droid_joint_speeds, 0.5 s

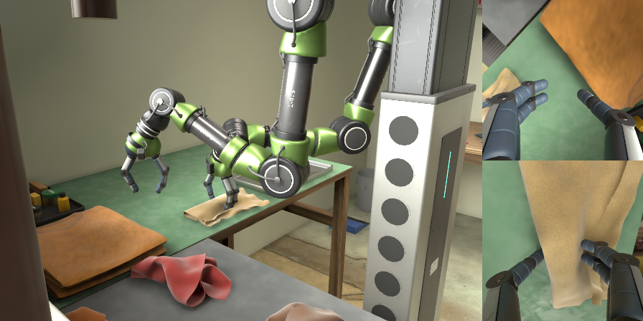R joints -53 12 88 -32 -75 -126, 425 146 18, -1 0 -100, -100 -2 1, 55, tips 0 -36 145, 12 36 147, -12 36 147. L joints 21 -2 123 -16 -85 -157, 445 394 132, 0 -1 -100, 68 74 -1, 44, tips 0 31 145, 12 -30 147, -12 -30 146. Torso joints 602. Base. Camera -468 974 534, 66 -69 -30, -72 -69 -1

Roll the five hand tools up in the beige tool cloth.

[0.00, 0.00, 0.00, 0.00, 0.00, 0.00, 0.72, 0.000, 0.006, 0.001, 0.000, -0.010, 0.000, 0.000, -0.010, 0.000, 0.00, 0.00, 0.00, 0.00, 0.00, 0.00, 0.65, 0.000, 0.000, 0.000, 0.000, 0.000, 0.000, 0.000, 0.000, 0.000, 0.000, 0.000, 0.000, 0.000]
